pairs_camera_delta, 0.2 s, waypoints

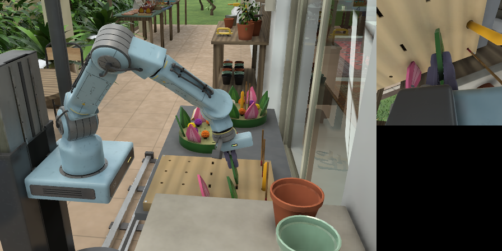R 133 117 1091, 28 90 35, 95 -21 -22, 6. Base. Camera 629, -1 -92 -40

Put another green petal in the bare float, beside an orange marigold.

position x=+0 y=-3 z=-2 rotation rx=+0.0 ry=+0.0 rz=+0.0 grip=+2 | base forward=+0 left=+0 turn_left=+0.0
